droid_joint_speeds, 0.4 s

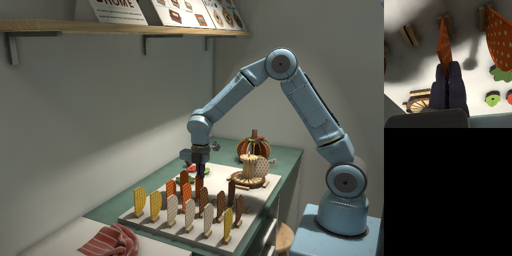R joints 1 29 15 108 -24 53 -84, 530 87 107, 0 0 -100, 100 -1 0, 2. Torso joints 453. Base. Camera 47 1084 581, 45 -86 -26, -89 -46 0

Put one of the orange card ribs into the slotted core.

[0.05, -0.21, -0.01, 0.01, 0.04, 0.22, 0.01, 1.00, 0.000, 0.000, 0.000, 0.000]
